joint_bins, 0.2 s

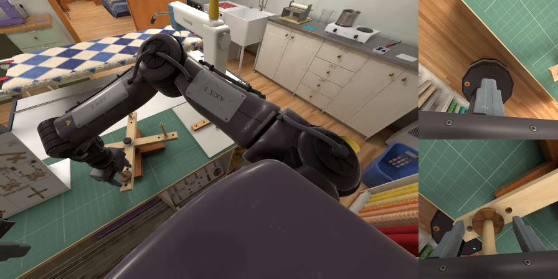R joints 103 -4 -120 74 -64 20 131, 499 51 121, 0 -1 -100, 63 -78 1, 70. L joints 140 60 -128 127 -82 22 0, 384 266 263, 0 0 -100, 50 -86 0, 0. Torso joints 776. Base. Head -44 54. Camera 109 -48 657, 42 -41 -81, -69 -72 0

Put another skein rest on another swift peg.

129 129 129 129 127 128 128 162 128 128 128 128 128 128 128 0 128 128 128 128 128 128
